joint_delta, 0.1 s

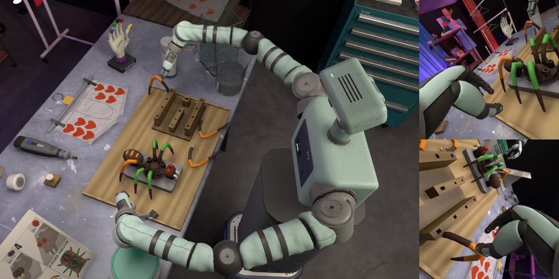R joints 63 71 -60 53 147 -75 -73, 580 -455 1149, 35 -10 -93, 30 95 1, 13, tips 12 22 104, 13 57 105, 6 37 62. L joints 72 37 -62 44 145 -62 -29, 636 122 1125, -5 -39 -92, -63 73 -28, 12, tips 13 -22 104, 13 -57 106, 6 -37 62. Torso joints 402. Base. Camera 401 546 2173, -2 -55 -83, -100 -3 5

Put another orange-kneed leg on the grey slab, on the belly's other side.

R491495512493490498499499t500500500i500500500m500500500 L499499500499500500499501t500500500i500500500m500500500 T501 B500500500
